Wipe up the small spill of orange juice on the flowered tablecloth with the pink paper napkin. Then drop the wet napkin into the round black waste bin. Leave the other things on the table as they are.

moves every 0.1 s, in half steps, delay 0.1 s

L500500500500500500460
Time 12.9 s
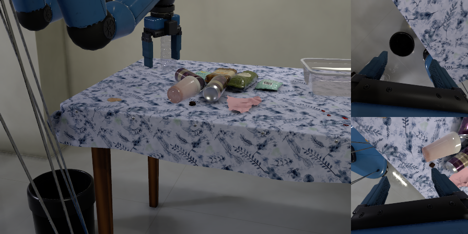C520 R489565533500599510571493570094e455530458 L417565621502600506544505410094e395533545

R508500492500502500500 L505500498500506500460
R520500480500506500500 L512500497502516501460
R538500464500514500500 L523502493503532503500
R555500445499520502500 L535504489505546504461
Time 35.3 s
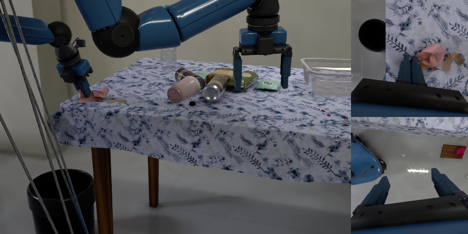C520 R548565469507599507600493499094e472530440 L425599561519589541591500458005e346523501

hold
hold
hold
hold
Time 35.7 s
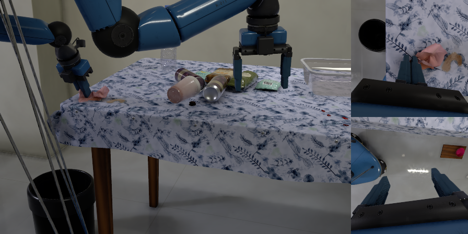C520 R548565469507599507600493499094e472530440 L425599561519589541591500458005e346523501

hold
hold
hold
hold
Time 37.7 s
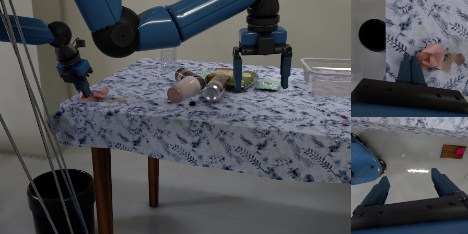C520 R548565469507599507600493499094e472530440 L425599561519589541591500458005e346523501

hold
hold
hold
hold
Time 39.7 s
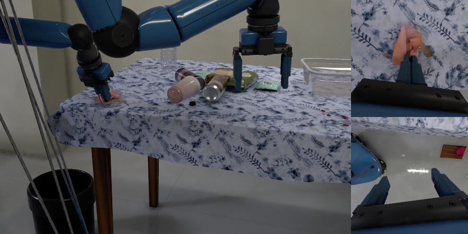C520 R548565469507599507600493499094e472530440 L444599550519589542591500459005e354529520

L521500492
L522500490
L523498488
L522500490
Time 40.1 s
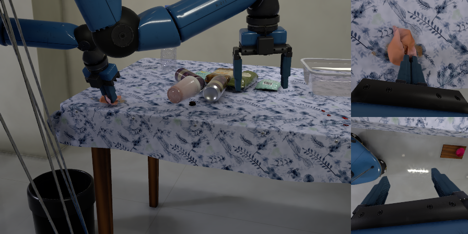C520 R548565469507599507600493499094e472530440 L450599548519589542591500459005e360531523

L522500490
L522500490
L522498490
L522500490
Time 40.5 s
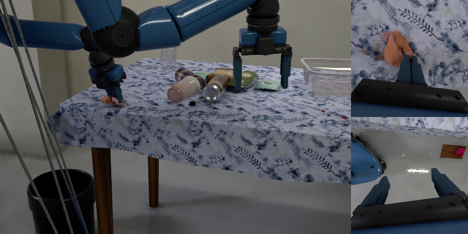C520 R548565469507599507600493499094e472530440 L455599546519589542591500459005e365533524

L522500490
L522498490
L522498490
L522500490
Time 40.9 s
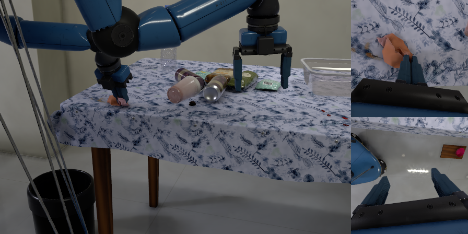C520 R548565469507599507600493499094e472530440 L459599544519589541591500459005e368534524

L522500490
L524500491
L522500490
L522498490
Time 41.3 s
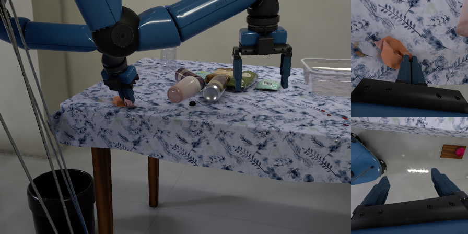C520 R548565469507599507600493499094e472530440 L464599542519589542591500459005e373535524

L521492492
L507474503
L491460520
L475484537
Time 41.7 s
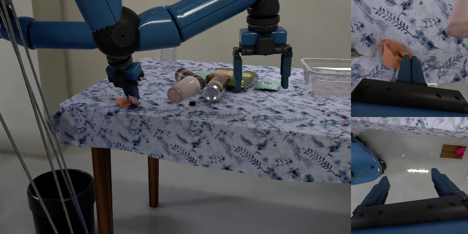C520 R548565469507599507600493499094e472530440 L466594542519589541591500459005e375535524

L465516544
L463528534
L464524521
L470514513
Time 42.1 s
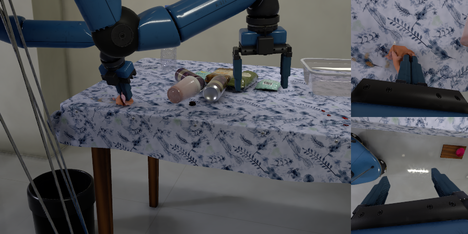C520 R548565469507599507600493499094e472530440 L459598550519589541591500459005e369534522

L475504511
L478500510
L476500509
L478500510
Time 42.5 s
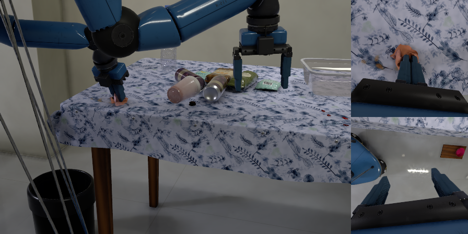C520 R548565469507599507600493499094e472530440 L454599552519589541591500459005e365533521

L478500510
L478500510
L478500510
L476500509
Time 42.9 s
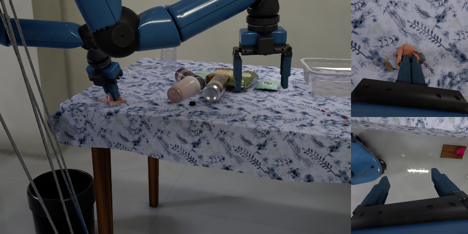C520 R548565469507599507600493499094e472530440 L449599554519589541591500459005e360531519

L478498510
L478498510
L478500510
L478500510
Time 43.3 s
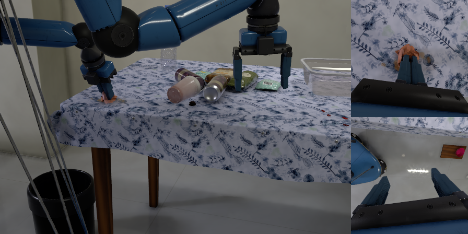C520 R548565469507599507600493499094e472530440 L444599557519589541591500458005e356530516

L479500508
L487500505
hold
hold
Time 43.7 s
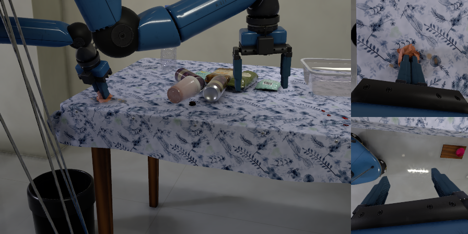C520 R548565469507599507600493499094e472530440 L441599558519589541591500459005e354529514

hold
L489500504
L481500509
L476498509
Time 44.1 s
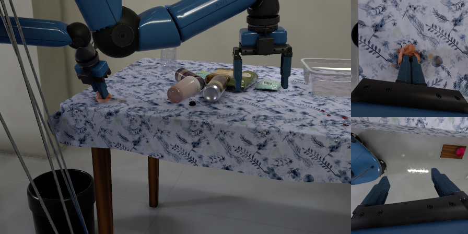C520 R548565469507599507600493499094e472530440 L439599559519589541591500459005e353528513

L478498510
L478500510
L478500510
L478500510
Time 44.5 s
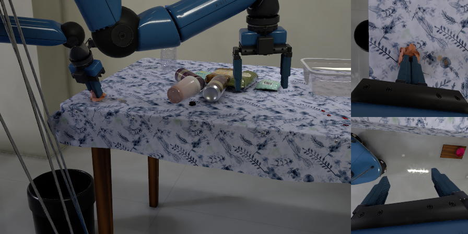C520 R548565469507599507600493499094e472530440 L434599561519589541591500458005e351526508

L481500509
L489500506
hold
hold
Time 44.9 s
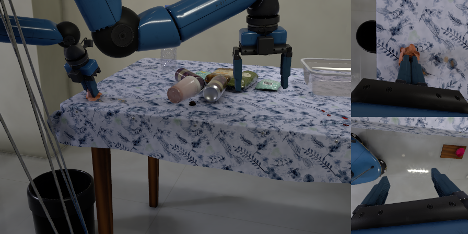C520 R548565469507599507600493499094e472530440 L431599562519589541591500458005e350526505

hold
hold
hold
hold
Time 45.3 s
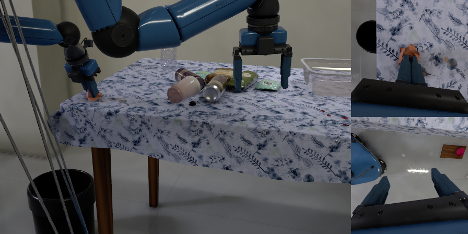C520 R548565469507599507600493499094e472530440 L431599562519589541591500459005e350526505

hold
hold
hold
hold
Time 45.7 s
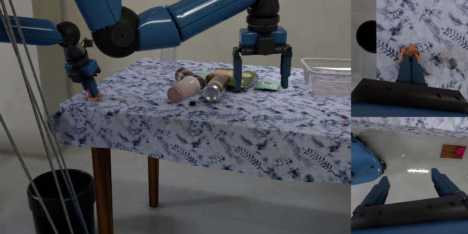C520 R548565469507599507600493499094e472530440 L431599562519589541591500459005e350526505

hold
hold
hold
hold
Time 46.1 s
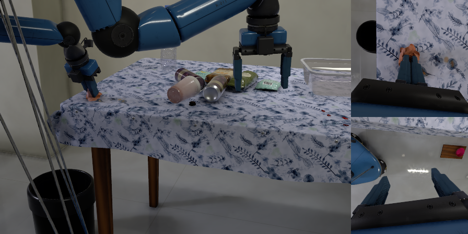C520 R548565469507599507600493499094e472530440 L431599562519589541591500459005e350526505

hold
hold
hold
hold
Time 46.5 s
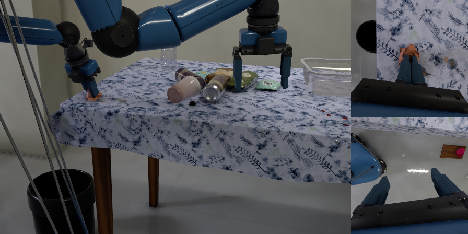C520 R548565469507599507600493499094e472530440 L431599562519589541591500459005e350526505

hold
hold
hold
hold
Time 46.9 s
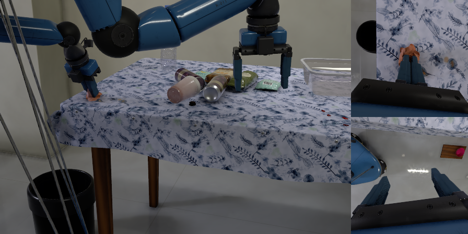C520 R548565469507599507600493499094e472530440 L431599562519589541591500459005e350526505

hold
hold
hold
hold
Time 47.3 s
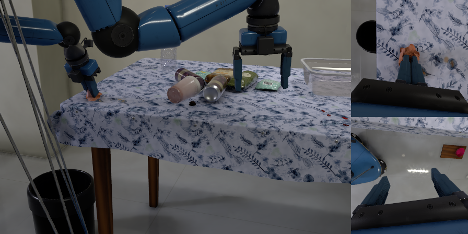C520 R548565469507599507600493499094e472530440 L431599562519589541591500459005e350526505

hold
hold
hold
hold
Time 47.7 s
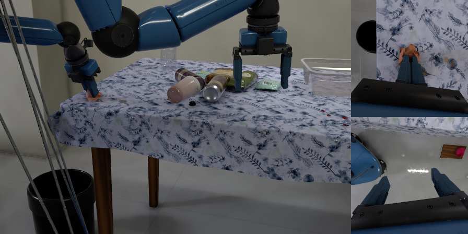C520 R548565469507599507600493499094e472530440 L431599562519589541591500459005e350526505

hold
hold
hold
hold
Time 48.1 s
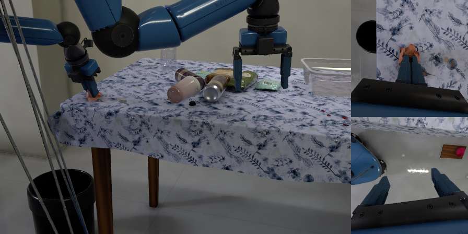C520 R548565469507599507600493499094e472530440 L431599562519589541591500459005e350526505

hold
hold
hold
hold
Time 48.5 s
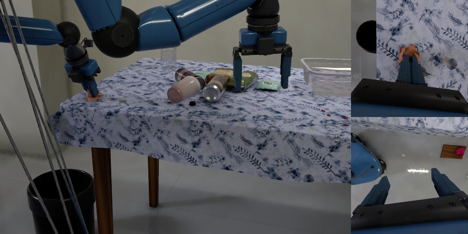C520 R548565469507599507600493499094e472530440 L431599562519589541591500459005e350526505

hold
hold
hold
L504498491
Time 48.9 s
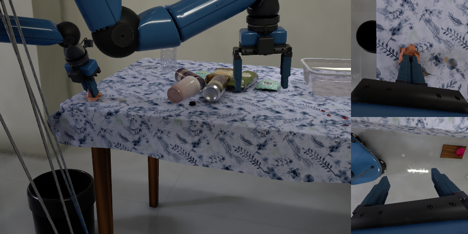C520 R548565469507599507600493499094e472530440 L431599562519589541591500459005e350526505

L508498482
L512500477
L512500477
L512500477
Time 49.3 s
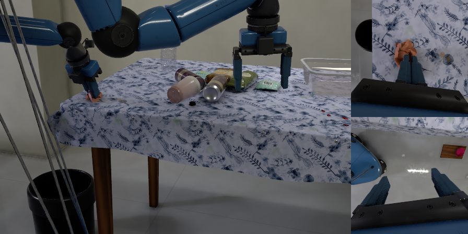C520 R548565469507599507600493499094e472530440 L433599558519589542591500459005e349526509

L514500478
L514500478
L515498480
L518498488
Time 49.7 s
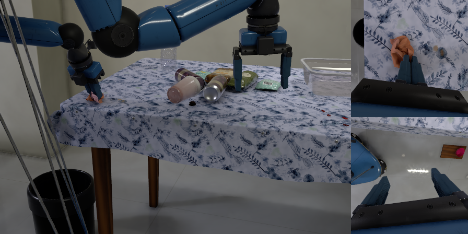C520 R548565469507599507600493499094e472530440 L436599553519589542591500459005e348526516

L521500496
L522500501
L520500504
L521500507
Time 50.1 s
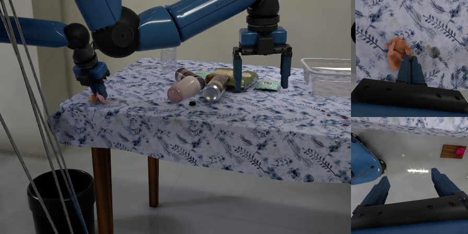C520 R548565469507599507600493499094e472530440 L441599553519589541591500459005e353529518

L521498507
L520498504
L522500505
L521500507
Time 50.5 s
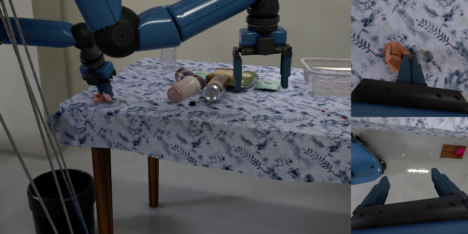C520 R548565469507599507600493499094e472530440 L445599554519589541591500459005e356530518

L519500506
L520500504
L523498503
L522498501
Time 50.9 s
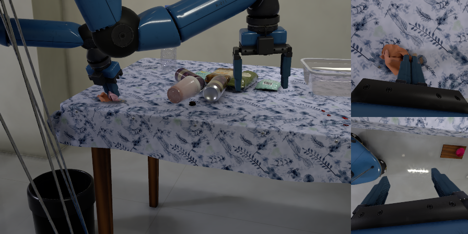C520 R548565469507599507600493499094e472530440 L451598555519589541591500459005e362532519

L519500495
L520500494
L519500491
L518500488
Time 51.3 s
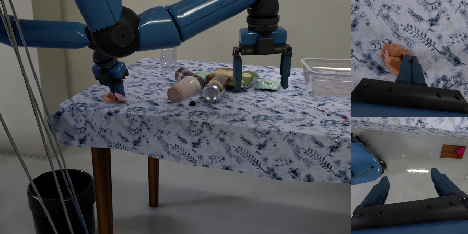C520 R548565469507599507600493499094e472530440 L455599554519589542591500459005e366533520

L518500488
L518498488
L516498489
L509500495
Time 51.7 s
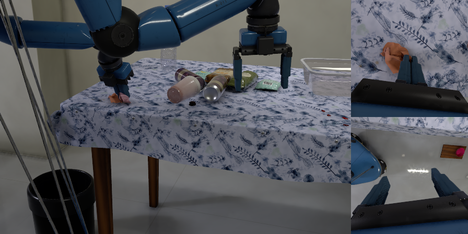C520 R548565469507599507600493499094e472530440 L459598552519589542591500459005e369534522

L502500501
L499500502
hold
hold
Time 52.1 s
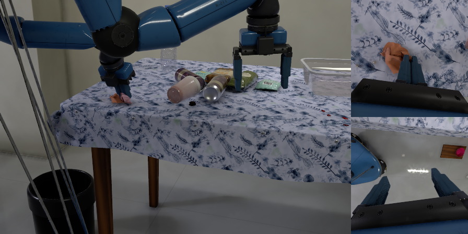C520 R548565469507599507600493499094e472530440 L459599552519589541591500459005e369534522

L492500508
L485500513
L481498513
L482498512
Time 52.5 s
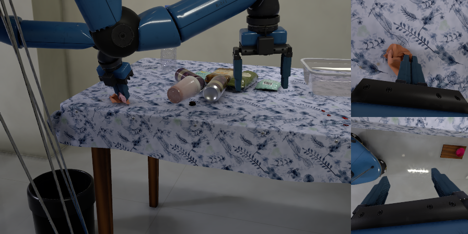C520 R548565469507599507600493499094e472530440 L457599554519589541591500459005e367533520

L484500512
L482500512
L480500506
L478500501
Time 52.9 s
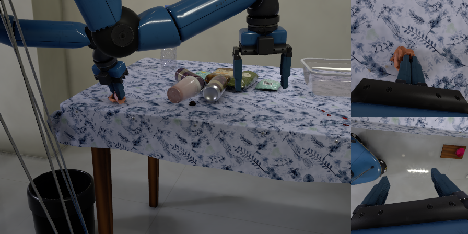C520 R548565469507599507600493499094e472530440 L453599556519589541591500459005e364533519

L477500498
L478498495
L477500492
L477500492
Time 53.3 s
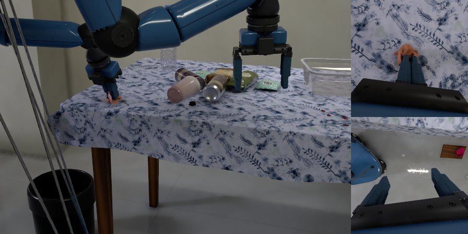C520 R548565469507599507600493499094e472530440 L448599555519589541591500459005e359531518

L477498492
L477500492
L477500492
L477500492
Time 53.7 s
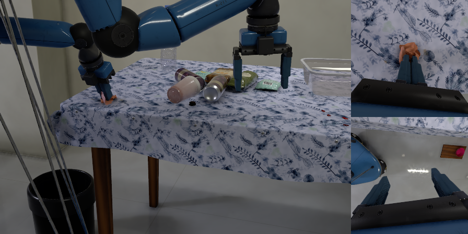C520 R548565469507599507600493499094e472530440 L443599554519589541591500459005e355530518

L476500494
L476500496
L476500500
L475500502
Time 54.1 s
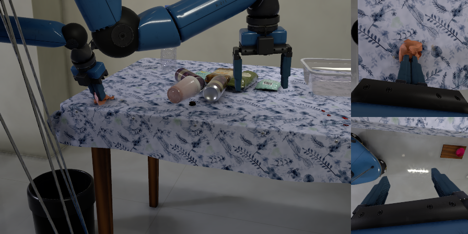C520 R548565469507599507600493499094e472530440 L437599553519589541591500459005e349527517

L477498503
L477498503
L471490502
L467478501
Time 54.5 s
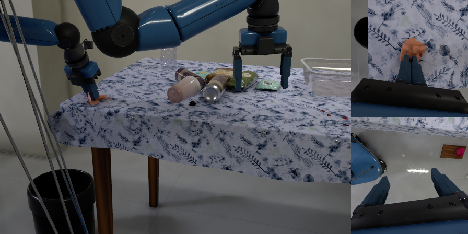C520 R548565469507599507600493499094e472530440 L433598553519589541591500459005e346525516

L465456495
L461438489
L454432484
L448436484
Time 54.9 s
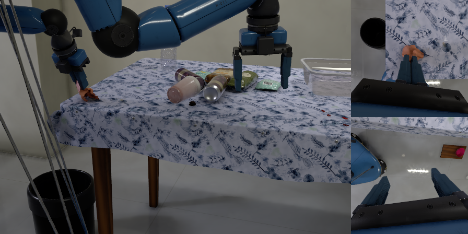C520 R548565469507599507600493499094e472530440 L423585551519589541591500458005e334518514

L456450487
L467466490
L482482496
hold
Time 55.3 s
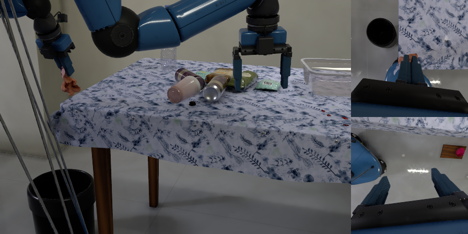C520 R548565469507599507600493499094e472530440 L415577549519589541591500458005e326511516

hold
hold
hold
hold
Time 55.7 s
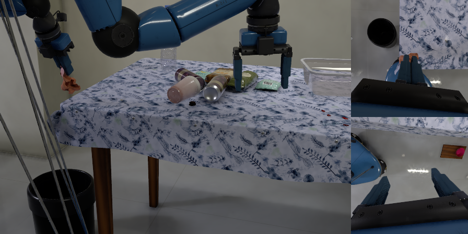C520 R548565469507599507600493499094e472530440 L415577549519589541591500459005e326511516

hold
hold
hold
hold
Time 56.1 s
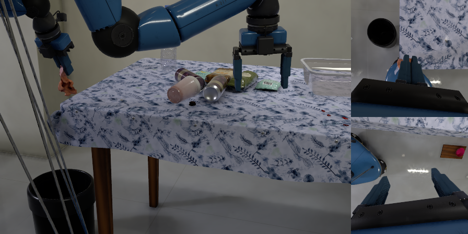C520 R548565469507599507600493499094e472530440 L415577549519589541591500459005e326511516

hold
hold
hold
hold
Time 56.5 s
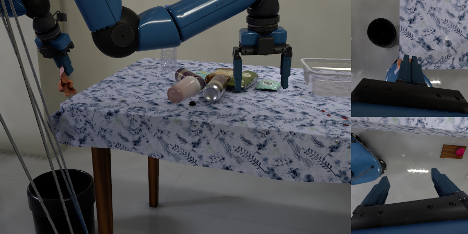C520 R548565469507599507600493499094e472530440 L415577549519589541591500459005e326511516

hold
hold
hold
hold
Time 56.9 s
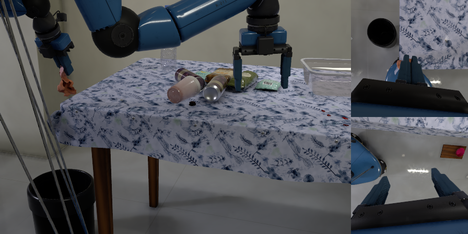C520 R548565469507599507600493499094e472530440 L415577549519589541591500459005e326511516

hold
hold
hold
hold
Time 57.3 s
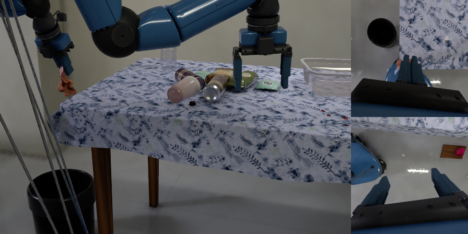C520 R548565469507599507600493499094e472530440 L415577549519589541591500459005e326511516

hold
hold
hold
hold
